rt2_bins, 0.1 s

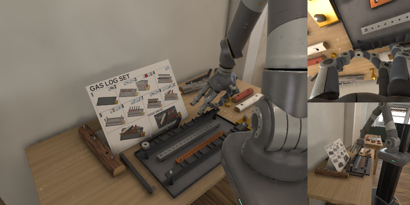R 49 -462 98, 6 -16 -99, 97 23 2, 22, tips 0 -24 175, 30 95 176, 0 21 178, -30 105 172. Base. Camera 347 351 644, -1 -84 -54, -100 5 -6

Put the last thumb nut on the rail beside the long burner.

0 128 128 126 128 128 128 243 128 128 128 128 128 128 128 128 128 128 128 128 128 128 128
